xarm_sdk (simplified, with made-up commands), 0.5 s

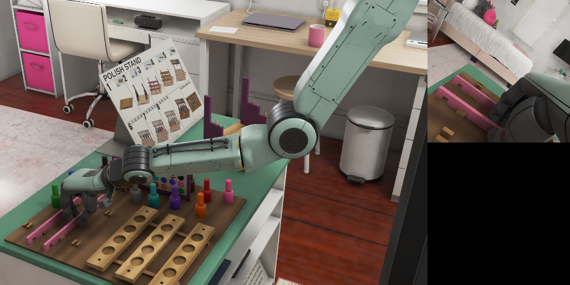R 742 -124 32, 23 -12 -97, 85 -46 26, 4, tips 20 43 149, 31 65 150, 8 66 150, -13 48 80. Base. Camera 480 900 803, -6 -87 -48, -100 6 2
arm.set_servo_cartesian([741.8, -123.6, 32.4, 165.0, -0.1, 61.3])
arm.set_gripper_position(31)
arm.move_thumb(19.5, 42.5, 148.7)
arm.move_index(31.5, 65.4, 150.5)
arm.move_middle(7.9, 66.2, 150.1)
arm.move_ring(-13.4, 48.2, 79.7)
base.move(0.0, 0.0, 0.0)

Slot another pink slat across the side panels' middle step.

arm.set_servo_cartesian([741.2, -123.5, 46.8, 165.1, -0.1, 61.3])
arm.set_gripper_position(0)
arm.move_thumb(20.6, 56.4, 144.7)
arm.move_index(29.8, 59.5, 148.0)
arm.move_middle(7.9, 58.4, 146.9)
arm.move_ring(-13.4, 48.3, 73.8)
